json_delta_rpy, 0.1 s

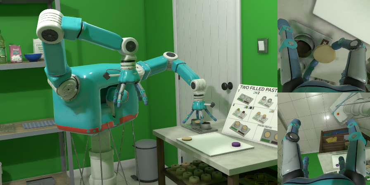R 353 -226 304, 0 0 -100, 0 100 0, 126, tips 0 -73 123, 72 0 123, 0 72 123, -72 0 123. L 347 470 62, 2 -1 -100, 59 -81 2, 48, tips 0 32 112, 91 0 113, 0 -29 112, -91 0 113. Base. Camera 1106 -1320 531, -54 83 -14, 84 54 -5

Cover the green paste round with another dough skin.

{"left": {"position": {"x": -11.1, "y": 18.2, "z": -0.1}, "rotation": {"roll": 0.1, "pitch": 0.1, "yaw": 0.0}, "grip": 0.35}}
